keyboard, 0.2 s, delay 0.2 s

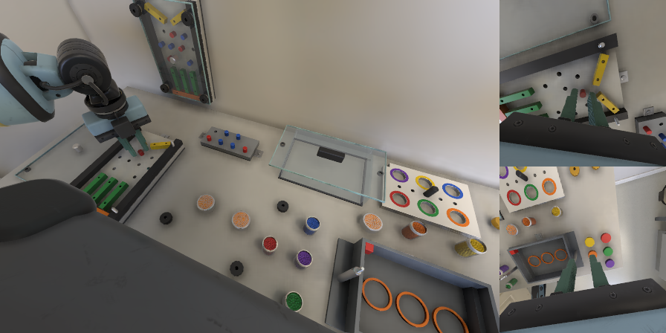R 428 246 -11, 0 100 0, 91 0 -40, 26. L -281 387 345, 0 100 1, 80 0 60, 20. Base. Camera 428, 0 80 60, 100 0 0

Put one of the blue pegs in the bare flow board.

L> d35 r14 w12
